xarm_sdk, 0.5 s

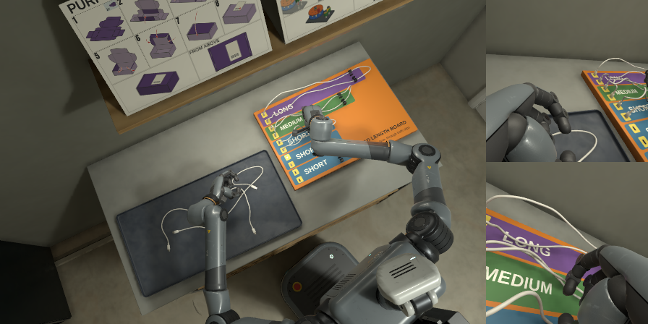R 631 -300 61, -1 1 -100, 80 -60 -1, 10, tips 17 28 108, 26 65 109, 6 44 75, -13 40 67. L 599 78 114, -35 -68 -64, -93 32 18, 9, tips 17 -28 107, 26 -65 109, 6 -44 75, -13 -40 67. Base. Camera 286 218 1508, 25 -14 -96, -63 -77 -5
right.set_servo_cartesian([631.2, -299.7, 61.0, -179.4, 0.0, 53.4])
right.set_gripper_position(89)
right.move_thumb(17.0, 27.8, 107.8)
right.move_index(25.6, 65.0, 108.8)
right.move_middle(5.6, 43.7, 74.8)
right.move_ring(-13.1, 40.3, 66.8)
left.set_servo_cartesian([598.9, 78.3, 114.2, 164.7, -48.5, -97.4])
left.set_gripper_position(84)
left.move_thumb(17.2, -28.2, 107.2)
left.move_index(25.6, -64.7, 108.7)
left.move_middle(5.6, -43.6, 75.0)
left.move_ring(-13.1, -40.3, 66.7)
base.move(0.0, 0.0, 0.0)

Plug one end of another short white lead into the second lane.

right.set_servo_cartesian([612.2, -325.0, 110.2, -179.5, -0.1, 56.8])
right.set_gripper_position(92)
right.move_thumb(16.9, 27.9, 107.8)
right.move_index(25.7, 65.1, 108.9)
right.move_middle(5.6, 43.8, 74.6)
right.move_ring(-13.4, 40.0, 66.2)
left.set_servo_cartesian([599.0, 78.3, 114.1, 164.6, -48.5, -97.3])
left.move_thumb(17.2, -28.1, 107.2)
left.move_index(25.4, -65.1, 109.2)
left.move_middle(5.6, -43.6, 75.1)
left.move_ring(-13.3, -40.3, 66.8)
